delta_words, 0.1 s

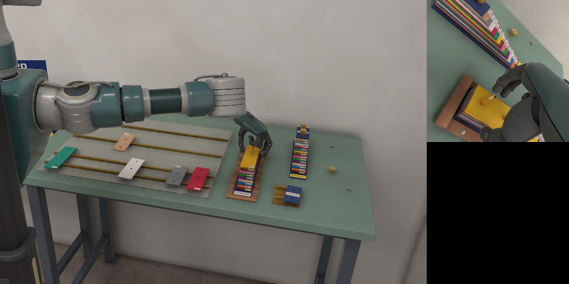R 164 724 1291, 0 100 -5, 98 -1 -21, 54, tips 15 12 124, 23 80 125, 6 82 126, -10 41 66, -22 39 59. Base. Camera 768, 2 48 88, 100 -4 0

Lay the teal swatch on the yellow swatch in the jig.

R up 4t500500500m500500500r500500500l500500500 B500500500
